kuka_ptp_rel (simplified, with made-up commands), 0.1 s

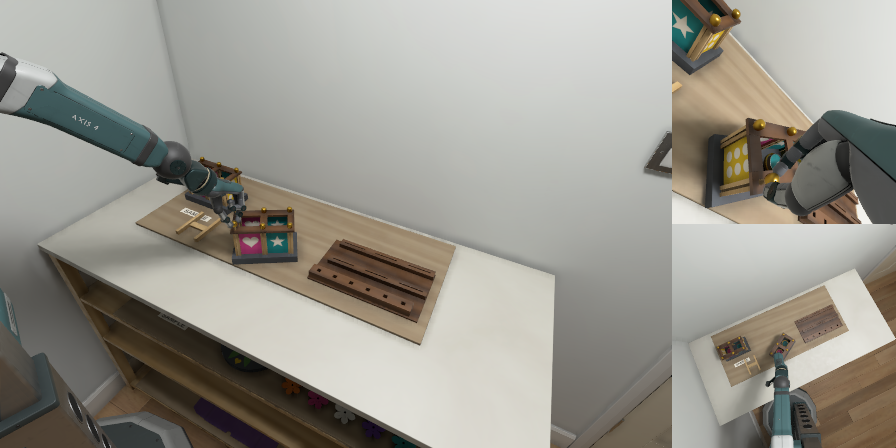R joints 91 25 109 8 -16, 58 -571 146, -17 -3 -99, 21 -98 -1, 4, tips 15 33 124, 16 57 125, 7 45 62. Torso joints 604. Base. Camera -655 -270 724, 58 -53 -62, -65 -76 4

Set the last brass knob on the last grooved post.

PTP_REL {A1 0.04, A2 0.14, A3 0.16, A4 -0.30, A5 -0.03}
GRIP(0.0)
